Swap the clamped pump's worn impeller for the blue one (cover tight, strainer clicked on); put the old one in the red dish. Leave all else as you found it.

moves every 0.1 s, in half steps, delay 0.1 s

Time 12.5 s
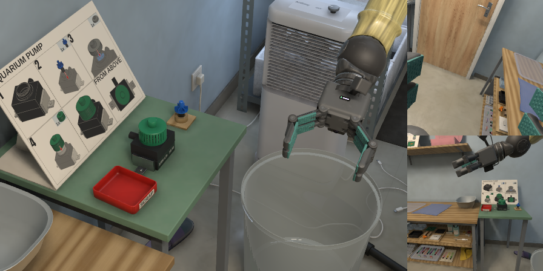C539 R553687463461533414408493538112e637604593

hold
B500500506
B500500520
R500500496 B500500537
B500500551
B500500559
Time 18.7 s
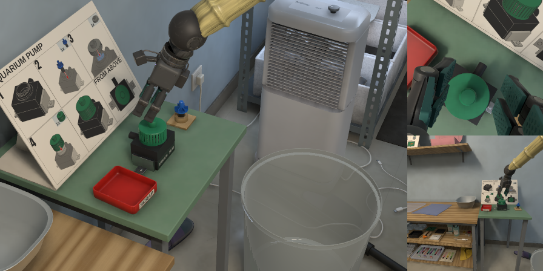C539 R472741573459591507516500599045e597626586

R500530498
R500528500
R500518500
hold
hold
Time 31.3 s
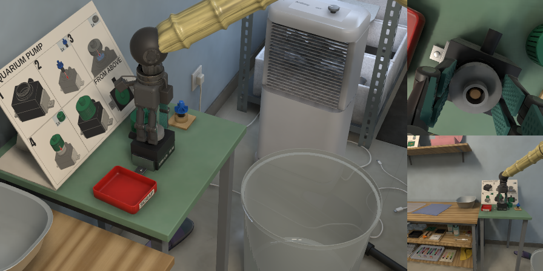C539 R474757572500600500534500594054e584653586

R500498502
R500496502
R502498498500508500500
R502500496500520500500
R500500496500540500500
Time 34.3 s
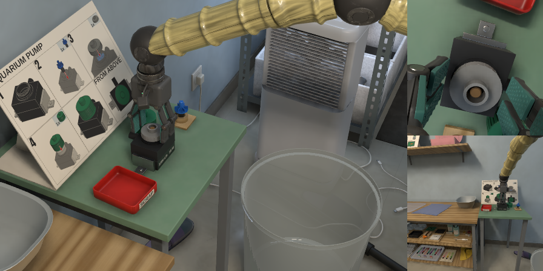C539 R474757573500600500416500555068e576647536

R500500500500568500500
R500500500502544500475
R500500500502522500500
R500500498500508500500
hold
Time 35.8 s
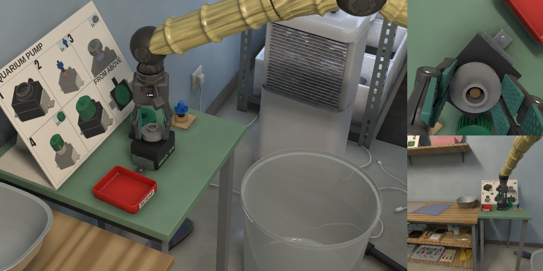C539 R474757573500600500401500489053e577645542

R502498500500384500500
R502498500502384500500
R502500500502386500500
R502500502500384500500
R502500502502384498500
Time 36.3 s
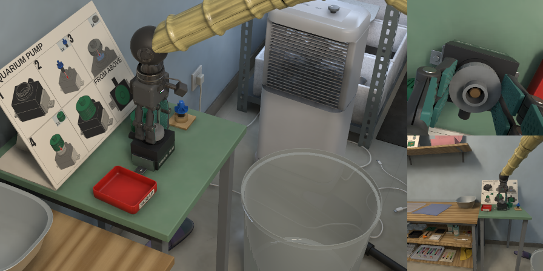C539 R474757573499600500464500407053e579643554

R502500502502384500500
R502500502502386500500
R502500502502384500500
R502500502502382500500
R502500502502382500500
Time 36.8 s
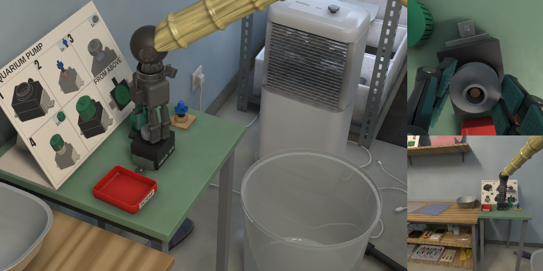C539 R474757572500600499567499426053e581644567

R502500502502384500500
R502500502502386500500
R502500502502388502500
R502500502500390502500
R502500502500390500500
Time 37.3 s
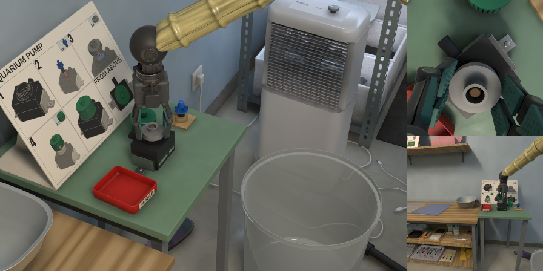C539 R474757572500600500597500525053e582647577

R502500502500394500500
R500500502500402500500
R500500502500420500500
R500500504500446500500
R500500504500468500500
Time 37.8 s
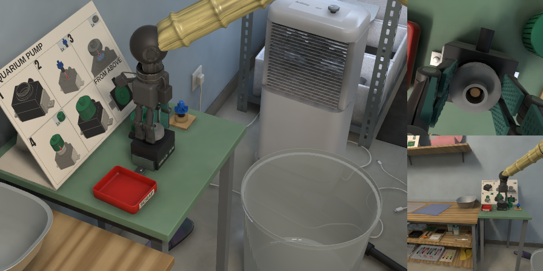C539 R474756572500600500543500590053e584652585

hold
hold
hold
R500498502500502500515
hold
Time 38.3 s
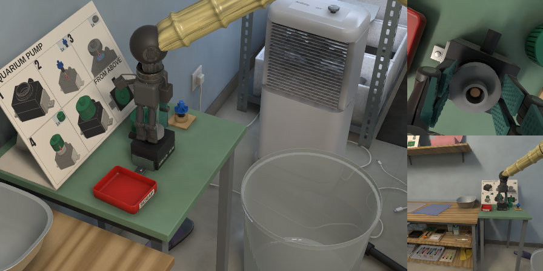C539 R474756572500600500534500594053e584652586

R502498502500512500500
R502498498500526500500
R499498494500546500500
R500500496500566500500
R500500498500588500500
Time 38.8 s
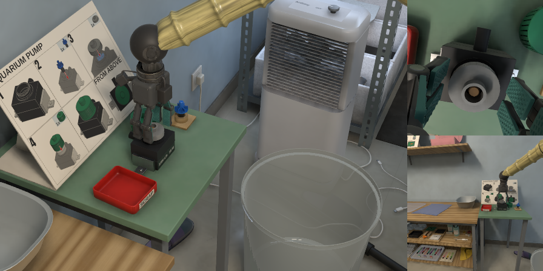C539 R474756573500600500558500582068e584651585

R500498500500602500500
R502498502500608500500
R502500502500610500500
R500500500500610500500
R500498500500610500500
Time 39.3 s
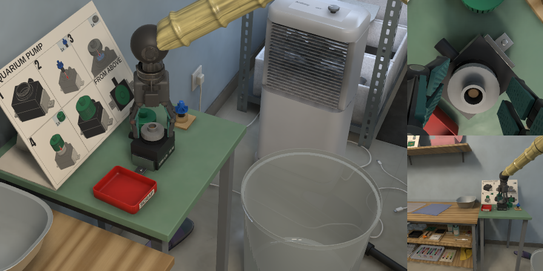C539 R474756573500600499600500498068e582647576

R500498498500610500500
R500498498502610500500
R500500498500610500500
R500500498500610500500
R500498502500610500500
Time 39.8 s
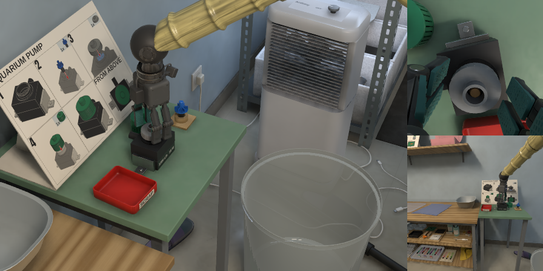C539 R474756573500600500548500412068e581643565

R500498500500610500500
R500500498500608500500
R500500498500608500500
R500500500500610500500
R502500500500610500500
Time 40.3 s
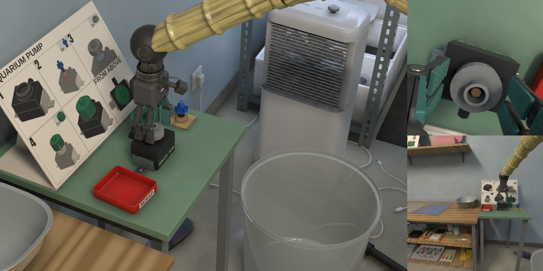C539 R474756573500600500448500415068e579643553

R502500498500610500500
R500500498500610500500
R500500498500610500500
R500500500500608500500
R502500500500610500500
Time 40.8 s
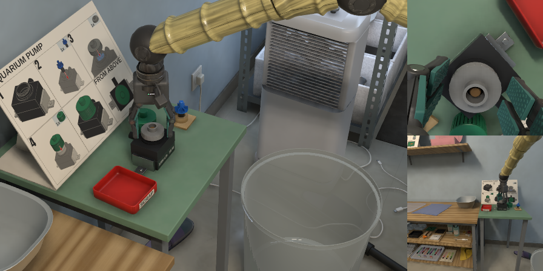C539 R474757573500600500400500503068e577645542

R500500500500606500500
R500500500500598500500
R500500498500584500500
R502500500500560500500
R500500500500538502475
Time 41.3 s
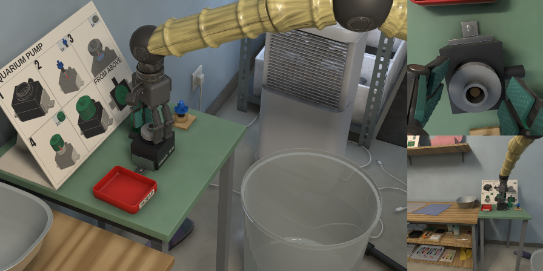C539 R474757573500600500440500580068e575649533

R500500500500518500500
R500500500500506500500
hold
R500500500500496500500
R500500500502478500500
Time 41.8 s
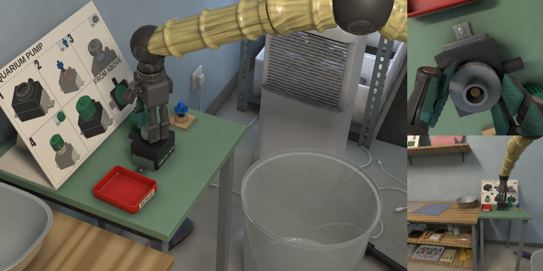C539 R474757573500600500450500587053e575649531

R500500500502456500500
R500500500500432500500
R500500500500412500500
R500500500502400500500
R500500500502392500500
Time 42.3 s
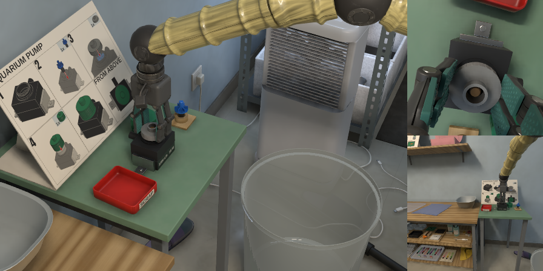C539 R474757573500600500410500544053e576647536

R500500500500388500500
R502500500500386500500
R502500500500384500500
R502500500500384500500
R502500500500384500500
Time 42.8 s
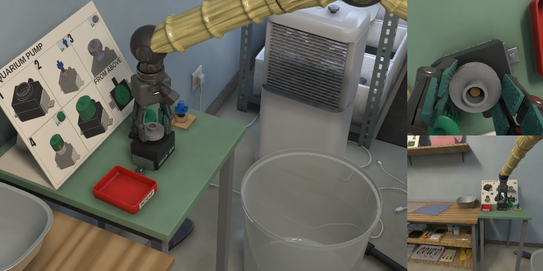C539 R474756573500600500418500442053e578643547

R502500502500384498500
R502500502502386498500
R502500502502386500500
R502500502502386500500
R502500502502384500500
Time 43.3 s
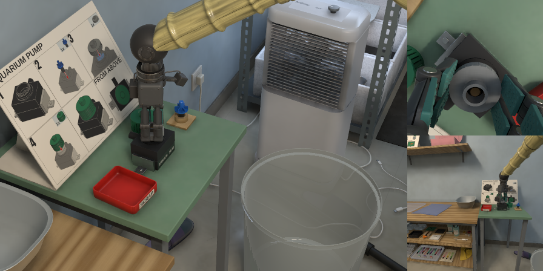C539 R474756573500600499514499401053e580643560

R502500502502382500500
R502498502502384500500
R502498502502384500500
R502498502502386500500
R502496502502388502500
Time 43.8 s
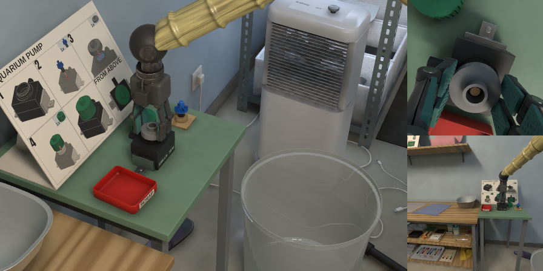C539 R474756572500600500595499468053e582645572

R502496502500388502500
R502496502500388500500
R502494502500388500500
R502494502500396502500
R502494502500408500500
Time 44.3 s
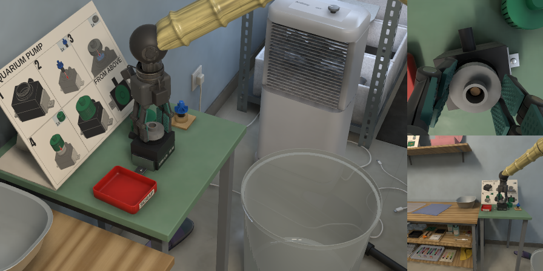C539 R474756572500600500574500567053e583649582

R502496502500430500500
R500500500500454500500
R500500498500474500500
R500500496
hold
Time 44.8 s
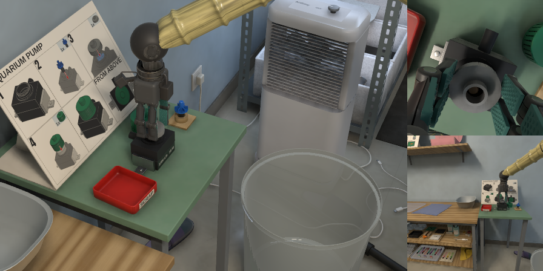C539 R474755573500600500534500594053e584651586

hold
hold
R500498502
R502490502
R502470502
R513454505
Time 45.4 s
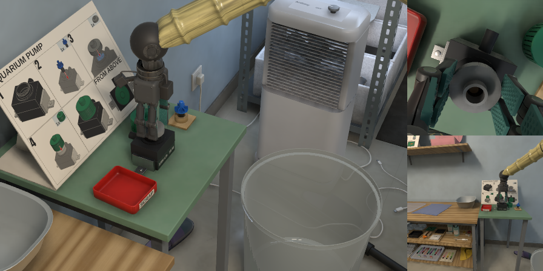C539 R474754573500600500534500594053e585651586

R544458513500498500500
R577478525500494500500
R599494535500492498500
R605512534500492498500
R605534534498494498500
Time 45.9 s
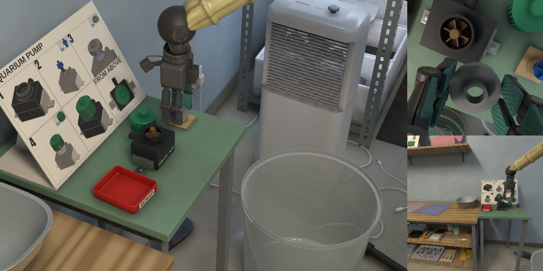C539 R491747579499600501530500595053e596637596

R590554530500494498500
R557580520500494498500
R525596507500494498500
R506588501500496498500
R502566500e480540504
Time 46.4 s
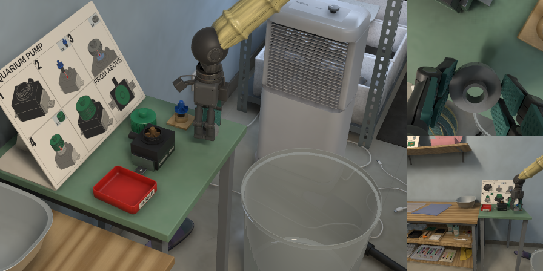C539 R507767584500600500525500597053e603636606

R502538500500498502500
R500520500
R500508498
hold
hold
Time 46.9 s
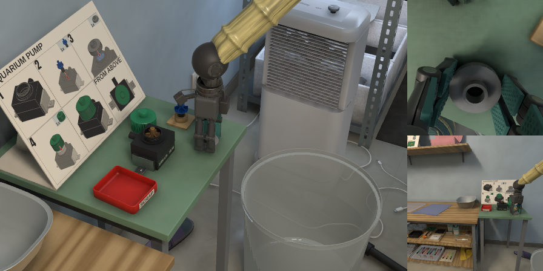C539 R507774585500600500524500597053e600642607

R500500500
hold
hold
hold
R500500500500500500515
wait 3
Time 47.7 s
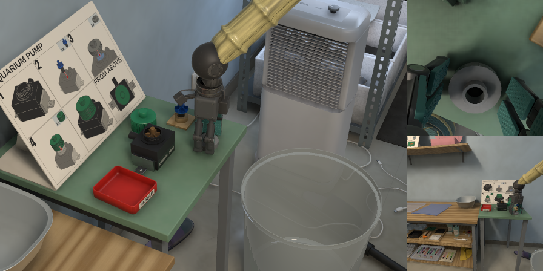C539 R507774585500600500524500597068e600642607

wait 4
R502500500
hold
hold
hold
R500476498
R498450496
R496422496
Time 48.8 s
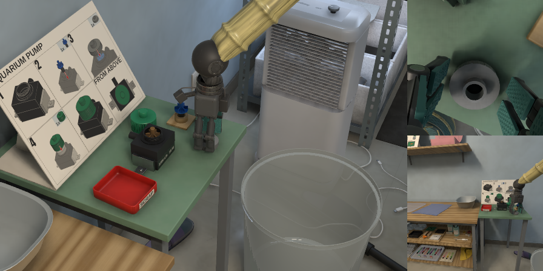C539 R507771585500600500524500597068e600641607

R489406495500498504495
R468410488501498512500
R445426480504496518490
R418452471507494525500
R400472467508494533494
